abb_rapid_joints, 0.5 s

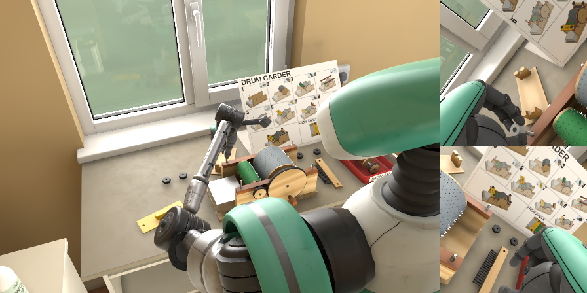R joints 67 70 -67 124 51 -73 58, 474 -239 1019, -1 -1 -100, 100 -5 0, 17, tips 15 25 124, 15 69 125, 6 43 74, -10 40 66, -22 39 60. L joints 55 17 -44 85 25 -82 24, 607 73 997, 3 11 -99, -97 25 0, 8, tips 16 -33 124, 23 -56 125, 6 -56 125, -10 -43 56, -22 -42 51. Torso joints 320. Base. Camera -215 331 1655, 77 -22 -59, -31 -95 -5
T_ROB_R: MoveAbsJ [67.1,69.9,-66.6,123.7,51.2,-73.2,57.8], vmax, fine, tool0;
T_ROB_R: g_MoveTo 16.6;
T_ROB_R: Set_thumb [15.4,24.7,124.5];
T_ROB_R: Set_index [15.4,69.4,125.2];
T_ROB_R: Set_middle [6.5,43.1,74.4];
T_ROB_R: Set_ring [-9.8,39.9,66.1];
T_ROB_R: Set_little [-21.5,38.8,59.6];
T_ROB_L: MoveAbsJ [55.1,17.2,-43.7,84.9,25.3,-82.2,23.6], vmax, fine, tool0;
T_ROB_L: g_MoveTo 7.5;
T_ROB_L: Set_thumb [15.9,-33.1,124.3];
T_ROB_L: Set_index [23.4,-55.6,124.8];
T_ROB_L: Set_middle [5.9,-55.7,124.7];
T_ROB_L: Set_ring [-9.9,-43.0,55.8];
T_ROB_L: Set_little [-22.0,-41.9,51.1];
Set_torso [319.8];
Set_base [0.0,0.0,0.0];

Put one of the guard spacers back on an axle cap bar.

T_ROB_R: Set_thumb [15.5,24.6,124.5];
T_ROB_R: Set_index [15.3,69.1,125.2];
T_ROB_R: Set_middle [6.4,43.2,74.7];
T_ROB_R: Set_ring [-9.9,39.8,66.1];
T_ROB_R: Set_little [-21.3,38.8,59.7];
T_ROB_L: MoveAbsJ [54.2,17.3,-43.9,84.6,24.8,-81.1,23.7], vmax, fine, tool0;
T_ROB_L: g_MoveTo 0.0;
T_ROB_L: Set_thumb [15.7,-44.1,121.2];
T_ROB_L: Set_index [22.7,-52.9,124.1];
T_ROB_L: Set_middle [6.0,-49.0,121.7];
T_ROB_L: Set_ring [-10.1,-42.8,55.8];
T_ROB_L: Set_little [-21.5,-41.6,51.6];
